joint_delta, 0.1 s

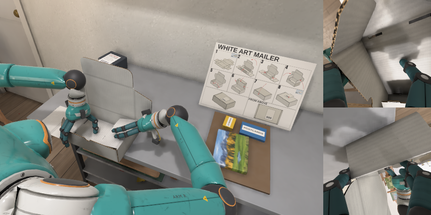R joints 43 51 -40 94 -74 59 47, 457 -94 877, 2 80 -59, -94 22 27, 102, tips 0 -59 146, 12 59 147, -12 60 147. L joints 67 37 -66 97 -98 91 46, 377 69 830, -22 -5 -97, 89 -42 -18, 105, tips 0 61 145, 12 -60 147, -12 -60 147. Torso joints 485. Base. Camera -47 -401 1503, 71 24 -67, 37 -93 5

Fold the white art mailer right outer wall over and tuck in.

R490508495529463467495485t500504501i500497501m500500500 L501487493471513510485503t500504500i500501500m500501500 T499 B500500500
